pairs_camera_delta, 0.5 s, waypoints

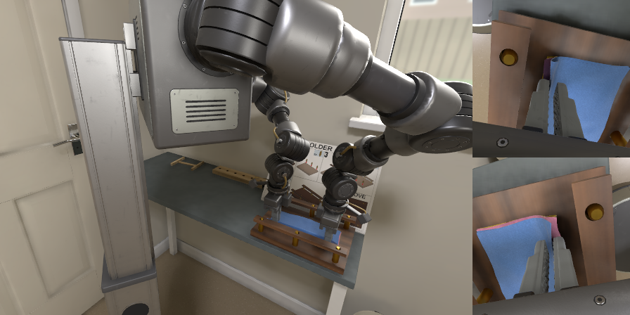R 293 253 775, 4 88 48, -53 43 -73, 8. L 140 214 860, 4 88 48, 53 -42 73, 8. Base. Camera 576, 3 -93 -37

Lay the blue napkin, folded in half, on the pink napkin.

R: position x=-1 y=-3 z=-2 rotation rx=+0.0 ry=+0.0 rz=-0.1 grip=+10 | L: position x=-1 y=-3 z=-1 rotation rx=+0.1 ry=+0.0 rz=+0.0 grip=+10 | base forward=+0 left=+0 turn_left=+0.0
